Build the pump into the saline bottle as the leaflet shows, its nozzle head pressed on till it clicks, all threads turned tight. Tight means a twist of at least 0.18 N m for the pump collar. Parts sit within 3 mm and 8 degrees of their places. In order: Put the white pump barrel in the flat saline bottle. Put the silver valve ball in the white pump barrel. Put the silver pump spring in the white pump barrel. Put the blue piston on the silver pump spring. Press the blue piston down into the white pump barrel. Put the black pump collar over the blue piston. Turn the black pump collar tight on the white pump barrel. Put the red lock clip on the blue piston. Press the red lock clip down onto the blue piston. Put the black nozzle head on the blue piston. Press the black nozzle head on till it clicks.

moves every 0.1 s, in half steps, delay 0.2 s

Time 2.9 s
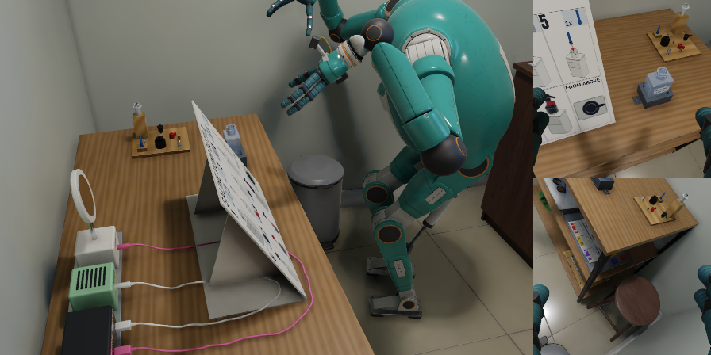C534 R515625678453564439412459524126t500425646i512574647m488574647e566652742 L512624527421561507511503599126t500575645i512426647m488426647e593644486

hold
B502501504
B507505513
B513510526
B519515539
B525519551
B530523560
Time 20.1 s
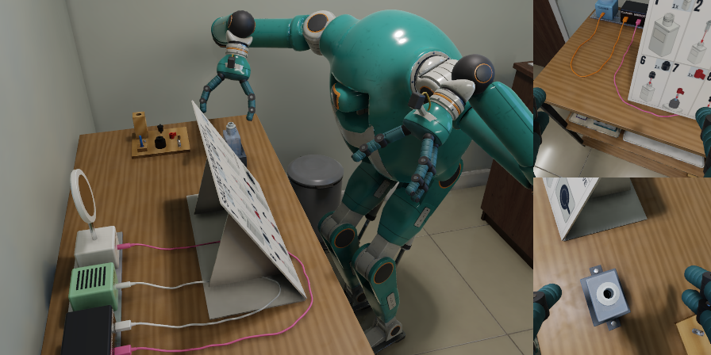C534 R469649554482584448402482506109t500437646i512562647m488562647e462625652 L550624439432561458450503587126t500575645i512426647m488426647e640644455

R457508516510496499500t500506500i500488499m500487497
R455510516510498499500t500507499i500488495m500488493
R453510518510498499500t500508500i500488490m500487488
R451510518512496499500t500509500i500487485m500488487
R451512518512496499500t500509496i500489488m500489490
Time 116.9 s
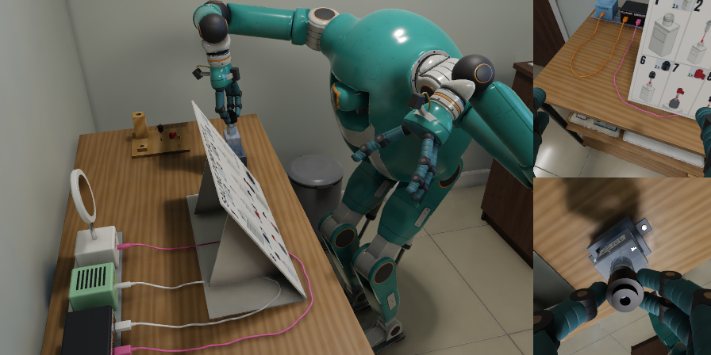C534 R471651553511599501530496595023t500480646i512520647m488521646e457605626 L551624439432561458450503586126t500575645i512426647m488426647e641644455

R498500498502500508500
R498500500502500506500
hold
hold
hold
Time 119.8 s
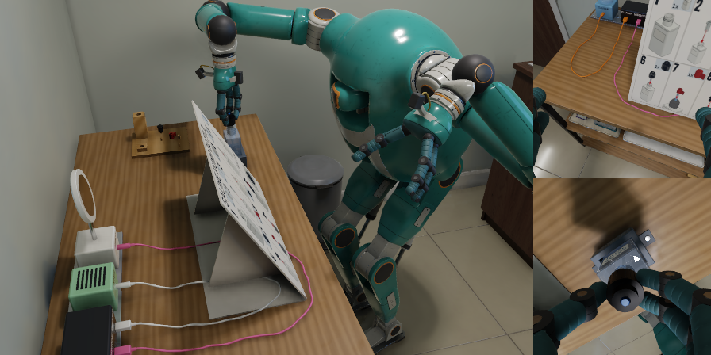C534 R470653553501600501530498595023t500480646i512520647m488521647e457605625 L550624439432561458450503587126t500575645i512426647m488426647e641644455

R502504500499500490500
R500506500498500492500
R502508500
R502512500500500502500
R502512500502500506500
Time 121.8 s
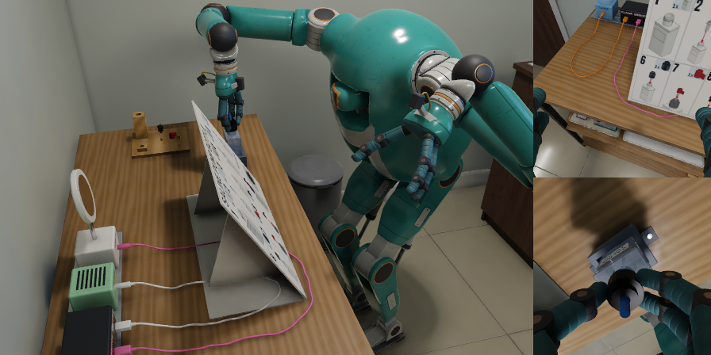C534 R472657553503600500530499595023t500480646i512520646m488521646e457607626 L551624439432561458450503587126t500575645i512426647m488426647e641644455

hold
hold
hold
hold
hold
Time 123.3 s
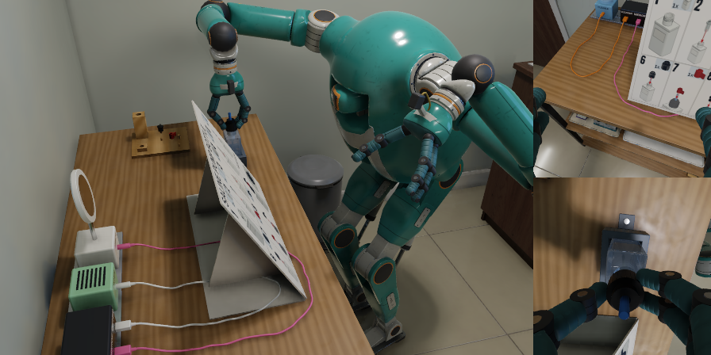C534 R471657553502600498596499529022t500481645i512520646m488520646e457605628 L551624439432561459450503587126t500575645i512426647m488426647e640644454

R500504502500612500500
R500504502500610500500
R500504502500610498500
R502504502500610498500e502486498
R502504502500612498500
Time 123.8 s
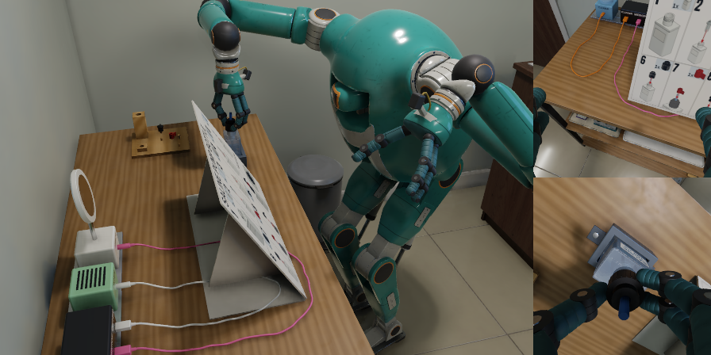C534 R471657554500600497580499440022t500481645i512520646m488521646e458602629 L551624439432561458450503586126t500575645i512426647m488426647e641644455

R502504502500612498500
R502506500500610498500
R502506500500610498500e500486494
R500504500500610498500
R500506500500610498500
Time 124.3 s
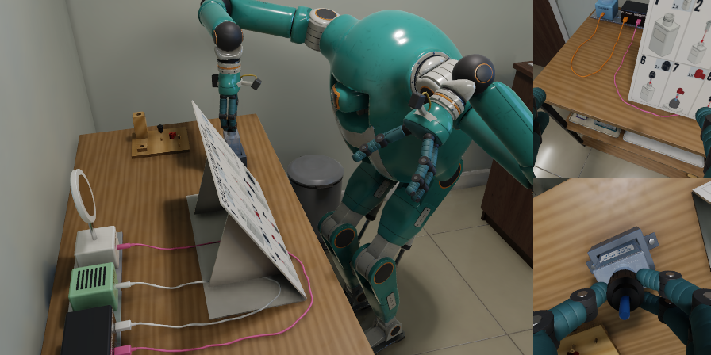C534 R472657554498600498488498401022t500481645i512520646m488521646e458600628 L551624439432561458450503586126t500575645i512426647m488426647e640644454

R500504500500610498500
R500506500500612498500
R500506498500610498500e502490494
R500504500500610498500
R500504500500610498500
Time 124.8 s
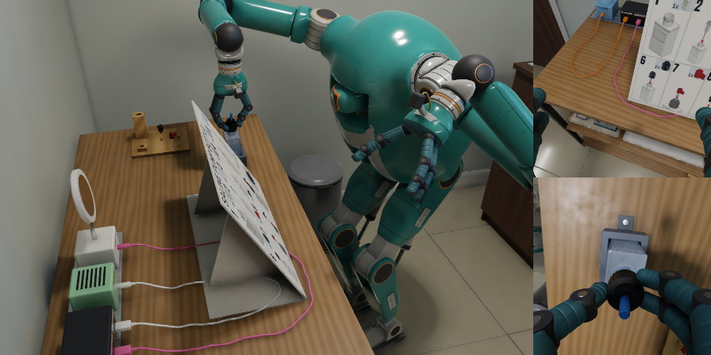C534 R472657554498600501408498460022t500481645i512520646m488521646e458597627 L551624439432561458450503586126t500575645i512426647m488426647e640644454

R498506500500610498500e502492496
R498506500500608498500
R498506500500590498500
R500506502500564498500
R500504502500534498500
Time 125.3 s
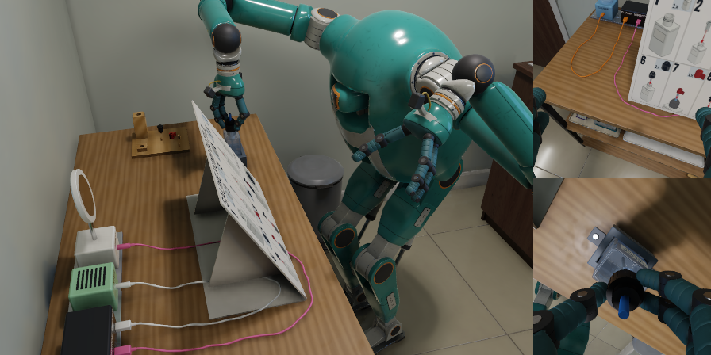C534 R472657553500600502419499559022t500481645i512520646m488521646e459594626 L551624439432561458450503586126t500575645i512426647m488426647e640644454

hold
hold
hold
hold
hold
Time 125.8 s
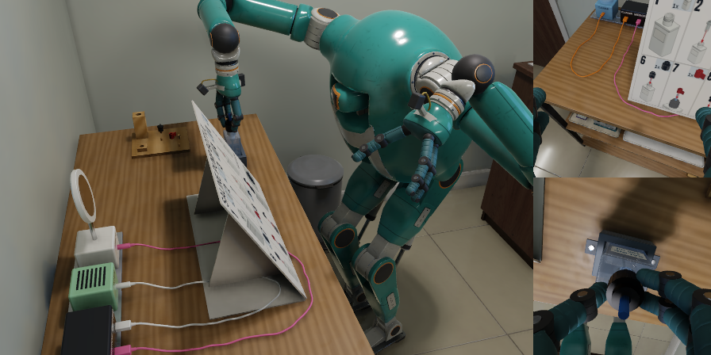C534 R472657553501600502449499586022t500481645i512520646m488520646e459594626 L551624439432561458450503586126t500575645i512426647m488426647e640644454

hold
hold
hold
hold
hold
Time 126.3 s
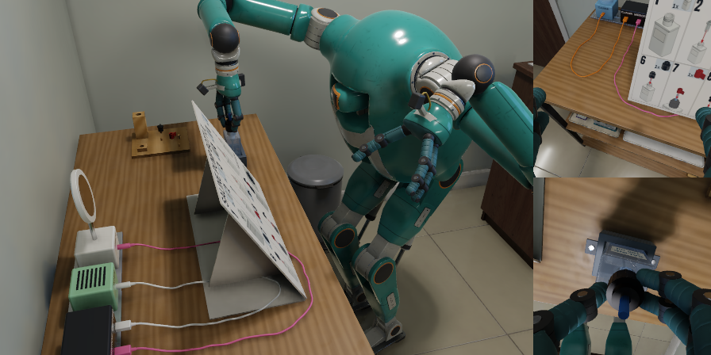C534 R472657553501600502449499586022t500481645i512520646m488520646e459594626 L551624439432561458450503586126t500575645i512426647m488426647e640644454

hold
hold
hold
hold
hold
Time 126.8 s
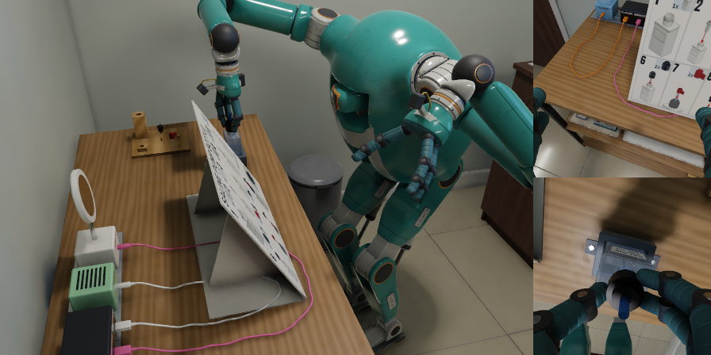C534 R472657553501600502449499586022t500481645i512520646m488520646e459594626 L551624439432561458450503587126t500575645i512426647m488426647e640644454

hold
hold
hold
hold
hold
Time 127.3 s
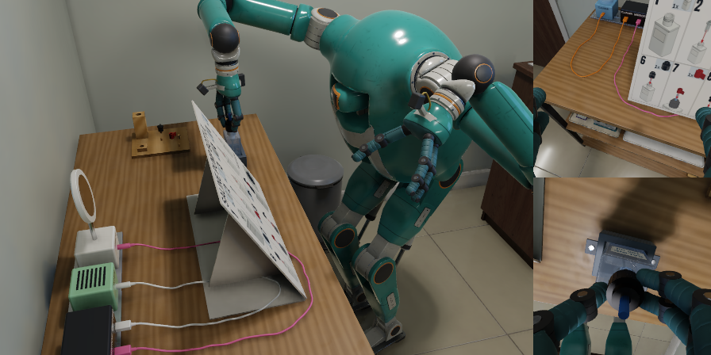C534 R472657553501600502449499586022t500481645i512520646m488520646e459594626 L551624439432561458450503587126t500575645i512426647m488426647e640644454

hold
hold
hold
hold
hold
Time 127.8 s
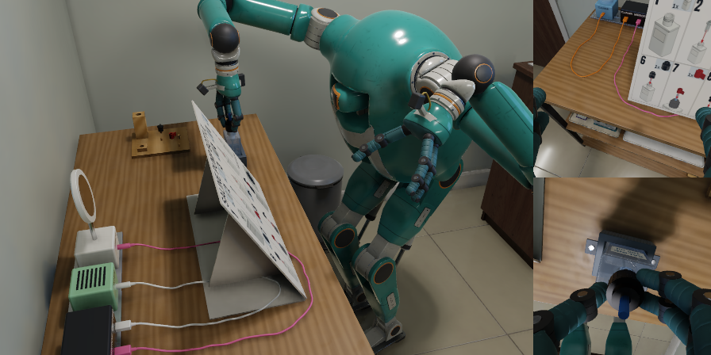C534 R472657553501600502449499586022t500481645i512520646m488520646e459594626 L551624439432561458450503587126t500575645i512426647m488426647e640644454

hold
hold
hold
hold
hold
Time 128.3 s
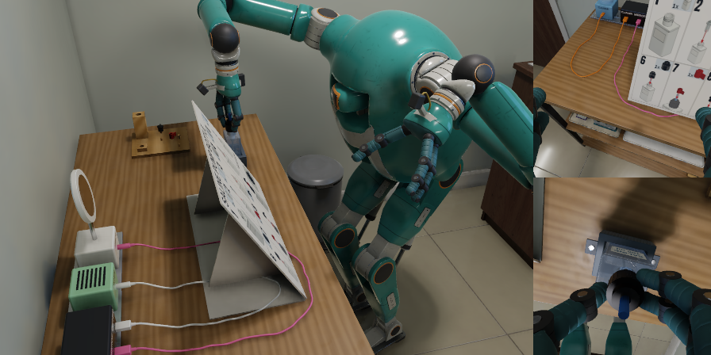C534 R472657553501600502449499586022t500481645i512520646m488520646e459594626 L551624439432561458450503586126t500575645i512426647m488426647e640644454

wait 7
Rt500510496i500491497m500492498
Rt500504499i500496499m500496499
Rt500499500i500501500m500501500
Rt500498500i500502500m500502500
Rt500497500i500503500m500503500
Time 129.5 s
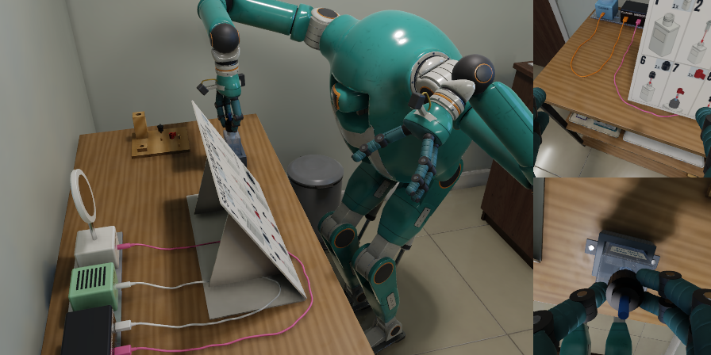C534 R472657553501600502449499586023t500480645i512520646m488520646e459594626 L551624439432561458450503587126t500575645i512426647m488426647e640644454

Rt500497500i500504500m500504500
Rt500494500i500506500m500505500
R500500500i500504500
hold
hold
